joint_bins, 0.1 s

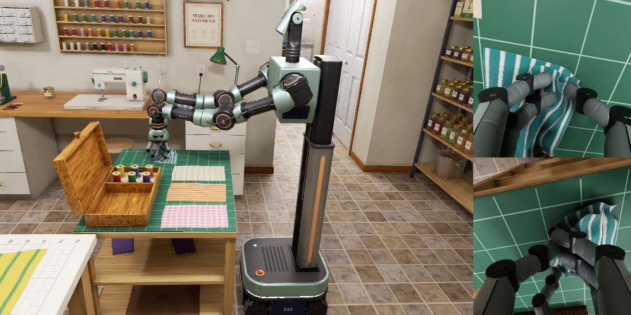R joints 58 -14 42 4 -98 -159, 664 -47 910, 1 21 -98, -99 14 2, 0, tips 0 0 143, 12 7 146, -12 13 145. L joints 58 -19 36 -9 -95 -158, 650 40 877, 0 -2 -100, 99 11 0, 10, tips 0 22 145, 12 -9 146, -12 -2 146. Torso joints 699. Base. Camera 413 1663 1582, -7 -92 -40, -100 6 3

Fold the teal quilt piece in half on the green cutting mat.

127 128 129 128 127 128 0 128 128 128 128 128 128 128 128 128 127 128 129 128 127 128 0 128 124 126 128 132 127 128 131 126 128 128 128 128
